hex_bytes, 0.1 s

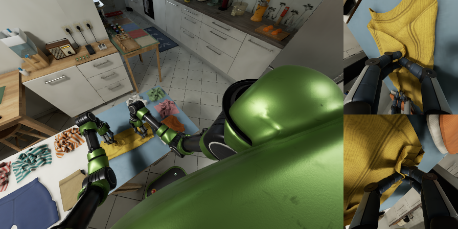R -207 786 310, 30 82 -48, 89 -43 -17, 0, tips 0 -5 142, 12 6 145, -12 7 145. L -413 779 263, 31 82 -48, -11 53 84, 0, tips 0 4 143, 12 -6 146, -12 -4 145. Base. Camera 1637, 0 85 53, 100 0 0

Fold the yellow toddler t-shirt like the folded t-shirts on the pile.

8097F47F8800800800FFF80077584B80087D83F80087F83F80380C7ED800800800FFF80089884B800783832800777832800800800
